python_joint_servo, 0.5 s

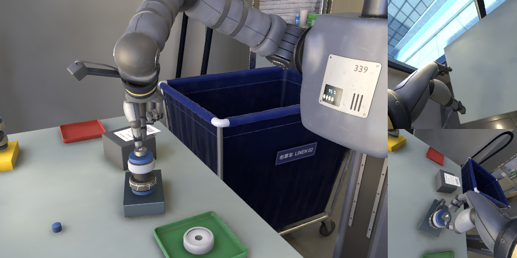R joints 119 17 -126 83 114 -107 166, 526 -192 169, 0 0 -100, -42 -91 0, 30, tips 15 25 124, 24 70 125, 6 70 125, -10 40 66, -21 39 59. L joints 41 63 -5 122 67 -103 31, 466 362 229, 0 0 -100, -100 0 0, 96, tips 15 12 123, 21 -106 124, 4 -106 125, -13 -107 122, -28 -104 102. Torso joints 633. Base. Camera 764 430 465, -48 -79 -39, -85 52 -1
right.servo_j([2.073, 0.304, -2.195, 1.441, 1.982, -1.861, 2.893])
right.gripper.move(0.030)
right.move_thumb(0.015, 0.025, 0.124)
right.move_index(0.024, 0.070, 0.125)
right.move_middle(0.006, 0.070, 0.125)
right.move_ring(-0.010, 0.040, 0.066)
right.move_little(-0.021, 0.039, 0.059)
left.servo_j([0.712, 1.108, -0.094, 2.124, 1.162, -1.793, 0.546])
left.gripper.move(0.096)
left.move_thumb(0.015, 0.012, 0.123)
left.move_index(0.021, -0.106, 0.124)
left.move_middle(0.004, -0.106, 0.125)
left.move_ring(-0.013, -0.107, 0.122)
left.move_little(-0.028, -0.104, 0.102)
torso.move(0.633)
base.move(0.000, 0.000, 0.000)

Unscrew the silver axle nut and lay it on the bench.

right.servo_j([2.033, 0.281, -2.241, 1.389, 2.053, -1.829, 3.000])
right.gripper.move(0.031)
right.move_thumb(0.015, 0.023, 0.125)
right.move_index(0.023, 0.070, 0.125)
right.move_middle(0.006, 0.069, 0.125)
right.move_little(-0.021, 0.039, 0.060)
left.servo_j([0.709, 1.109, -0.091, 2.125, 1.162, -1.791, 0.545])
